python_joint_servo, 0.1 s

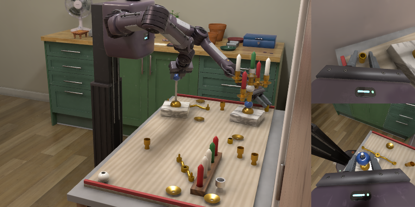R joints 106 35 -124 124 -26 25 -123, 282 34 214, -40 58 -71, 83 56 0, 40. L joints 61 37 -104 50 9 12 -95, 732 253 50, 76 -41 -50, -47 -88 0, 33. Torso joints 758. Base. Camera 835 -1698 729, -34 88 -34, 93 36 1
right.servo_j([1.842, 0.611, -2.162, 2.158, -0.449, 0.437, -2.141])
right.gripper.move(0.040)
left.servo_j([1.066, 0.654, -1.812, 0.871, 0.150, 0.201, -1.657])
left.gripper.move(0.033)
torso.move(0.758)
base.move(0.000, 0.000, 0.000)

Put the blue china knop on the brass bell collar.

right.servo_j([1.743, 0.564, -2.220, 2.086, -0.407, 0.382, -2.226])
right.gripper.move(0.030)
left.servo_j([1.045, 0.628, -1.808, 0.826, 0.164, 0.216, -1.656])
